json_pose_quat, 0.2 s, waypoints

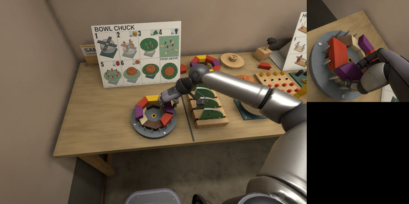R 462 -105 926, 1 -1 -100, 1 100 -1, 17, tips 13 18 104, 13 57 105, 6 38 52, -8 36 46. Base. Head -6 54. Camera 123 -9 1452, 58 -6 -81, -10 -100 0
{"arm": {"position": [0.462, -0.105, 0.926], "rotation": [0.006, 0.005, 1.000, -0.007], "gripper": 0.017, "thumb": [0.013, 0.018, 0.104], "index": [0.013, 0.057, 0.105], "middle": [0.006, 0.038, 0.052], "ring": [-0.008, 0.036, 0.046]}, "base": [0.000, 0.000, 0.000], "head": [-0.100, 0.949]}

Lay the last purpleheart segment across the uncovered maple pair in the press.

{"arm": {"position": [0.460, -0.106, 0.918], "gripper": 0.002, "thumb": [0.014, 0.035, 0.100], "index": [0.015, 0.042, 0.101], "middle": [0.006, 0.038, 0.053]}, "head": [-0.098, 0.949]}
